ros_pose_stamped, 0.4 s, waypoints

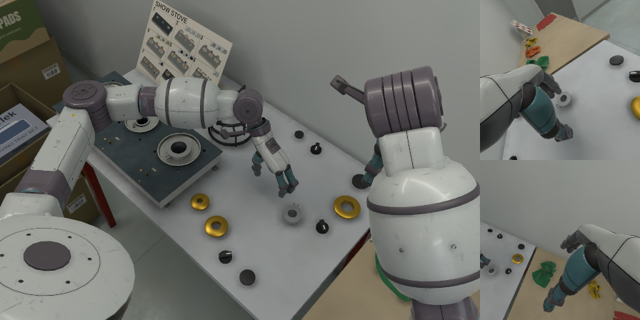R 717 -171 582, 0 0 -100, 100 0 0, 119, tips 21 -14 152, 30 130 154, 6 130 155. L 750 157 127, 0 -1 -100, -12 99 -1, 83, tips 22 -6 153, 30 -109 155, 6 -110 155. Base. Camera 188 -366 1183, 40 48 -78, 77 -63 1
right_pose: {position: {x: 0.7174, y: -0.1713, z: 0.5825}, orientation: {x: -0.707, y: -0.707, z: -0.001, w: 0.001}}
right_gripper: {position: 0.1190}
right_thumb: {thumb_x: 0.0213, thumb_y: -0.0136, thumb_z: 0.1519}
right_index: {index_x: 0.0299, index_y: 0.1296, index_z: 0.1536}
right_middle: {middle_x: 0.0057, middle_y: 0.1303, middle_z: 0.1545}
left_pose: {position: {x: 0.7498, y: 0.1566, z: 0.1274}, orientation: {x: -0.060, y: 0.998, z: -0.005, w: 0.001}}
left_gripper: {position: 0.0833}
left_thumb: {thumb_x: 0.0216, thumb_y: -0.0059, thumb_z: 0.1533}
left_index: {index_x: 0.0303, index_y: -0.1094, index_z: 0.1547}
left_middle: {middle_x: 0.0057, middle_y: -0.1099, middle_z: 0.1547}
base: {forward: 0.0000, left: 0.0000, turn_left: 0.000}

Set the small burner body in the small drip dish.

right_pose: {position: {x: 0.7175, y: -0.1714, z: 0.5820}, orientation: {x: -0.707, y: -0.707, z: -0.002, w: 0.001}}
right_thumb: {thumb_x: 0.0212, thumb_y: -0.0135, thumb_z: 0.1519}
right_index: {index_x: 0.0300, index_y: 0.1295, index_z: 0.1536}
left_pose: {position: {x: 0.7697, y: 0.0771, z: 0.0763}, orientation: {x: -0.007, y: 1.000, z: -0.009, w: 0.004}}
left_thumb: {thumb_x: 0.0217, thumb_y: -0.0061, thumb_z: 0.1533}
left_index: {index_x: 0.0302, index_y: -0.1103, index_z: 0.1547}
left_middle: {middle_x: 0.0057, middle_y: -0.1101, middle_z: 0.1548}
base: {forward: -0.0002, left: 0.0001, turn_left: 0.000}
